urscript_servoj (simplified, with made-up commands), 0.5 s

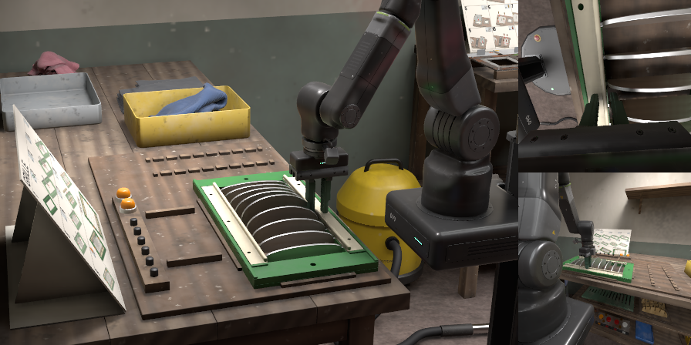R joints -15 27 117 0 36 -76, 389 21 912, 0 0 -100, 100 1 0, 18. Torso joints 469. Base. Camera 968 1551 1625, -26 -89 -36, -96 28 0
servoj([-0.2606, 0.4678, 2.0391, 0.0026, 0.6351, -1.3221])
rq_move(213)
set_torso([0.469])
set_base([0.000, 0.000, 0.0000])

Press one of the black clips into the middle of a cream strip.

servoj([-0.2525, 0.3763, 1.9657, 0.0018, 0.7993, -1.3121])
rq_move(192)
set_base([0.000, 0.000, 0.0003])
